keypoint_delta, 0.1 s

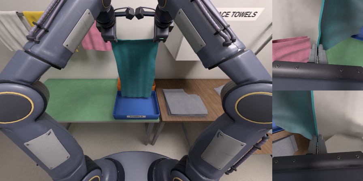R 97 138 499, 0 70 72, 0 -72 70, 3. L -106 139 501, 0 70 72, 0 72 -70, 3. Base. Head 0 45. Camera 623, 0 71 71, 100 0 0

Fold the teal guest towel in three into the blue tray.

R500508501500498502500505496 L500508501500504495500498502 B500500500
